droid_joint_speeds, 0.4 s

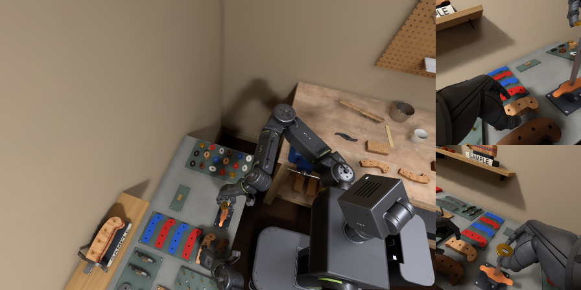R joints 99 44 -93 132 56 -70 108, 460 -38 183, 4 42 -91, 100 -9 1, 13, tips 14 21 104, 13 58 105, 5 37 52, -9 36 47, -18 35 43. L joints 107 58 -124 128 42 -37 96, 475 123 84, 0 -40 -92, -99 12 -5, 24, tips 13 -14 104, 13 -64 106, 6 -36 62, -8 -34 55, -18 -33 50. Torso joints 741. Base. Camera 409 237 1122, 14 -50 -86, -97 -25 -1

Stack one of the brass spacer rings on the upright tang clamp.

[-0.06, 0.01, -0.04, 0.02, -0.10, 0.04, -0.03, 1.00, 0.000, 0.000, 0.000, 0.000, 0.000, 0.000, 0.000, 0.000, 0.000, 0.000, 0.000, 0.000, 0.000, 0.000, 0.000, 0.00, 0.00, 0.00, 0.00, 0.00, 0.00, 0.00, 0.71, 0.000, 0.000, 0.000, 0.000, 0.000, 0.000, 0.000, 0.000, 0.000, 0.000, 0.000, 0.000, 0.000, 0.000, 0.000, 0.000, 0.000, 0.000, 0.000]
